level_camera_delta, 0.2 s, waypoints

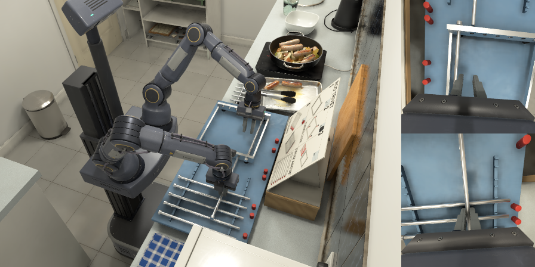R 37 1067 699, 3 100 6, 92 0 -38, 9. L 160 1036 993, -8 98 -19, -92 0 38, 22. Base. Camera 1164, -3 73 69, 100 5 0

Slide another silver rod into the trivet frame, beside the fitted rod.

R504500506500500500491 L500500500 B500500500
